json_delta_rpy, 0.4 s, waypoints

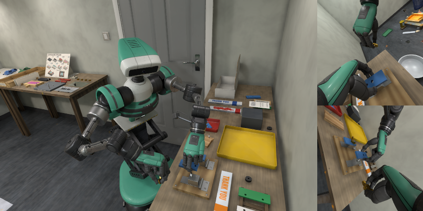R 624 -299 133, 33 -5 -94, 51 85 13, 6, tips 15 31 124, 23 56 126, 6 49 123, -10 43 56, -22 42 51. L 639 -152 113, -1 1 -100, -42 91 1, 30, tips 15 -23 124, 24 -68 126, 7 -68 125, -10 -42 56, -22 -41 51. Base. Camera 1036 -587 711, -70 54 -47, 65 76 -10

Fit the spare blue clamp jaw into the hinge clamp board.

{"right": {"position": {"x": -0.1, "y": 0.6, "z": 1.1}, "rotation": {"roll": 0.0, "pitch": -0.1, "yaw": 0.0}, "grip": 0.00, "thumb": {"thumb_x": 4.0, "thumb_y": 19.9, "thumb_z": -6.9}, "index": {"index_x": -2.7, "index_y": -15.3, "index_z": -6.8}, "middle": {"middle_x": 0.0, "middle_y": -1.0, "middle_z": 0.0}, "ring": {"ring_x": -0.1, "ring_y": 0.2, "ring_z": -0.1}, "little": {"little_x": 0.4, "little_y": 0.0, "little_z": -0.1}}, "left": {"position": {"x": 6.6, "y": -6.0, "z": -16.9}, "rotation": {"roll": -0.2, "pitch": -0.3, "yaw": 0.5}, "grip": 0.16, "thumb": {"thumb_x": 2.9, "thumb_y": -32.1, "thumb_z": -11.6}, "index": {"index_x": -1.9, "index_y": 17.7, "index_z": -5.1}, "middle": {"middle_x": -1.0, "middle_y": 15.8, "middle_z": -6.0}, "ring": {"ring_x": -0.5, "ring_y": 0.5, "ring_z": 0.6}, "little": {"little_x": 0.8, "little_y": 0.8, "little_z": 0.7}}, "base": {"forward": 0.1, "left": 0.0, "turn_left": 0.0}}
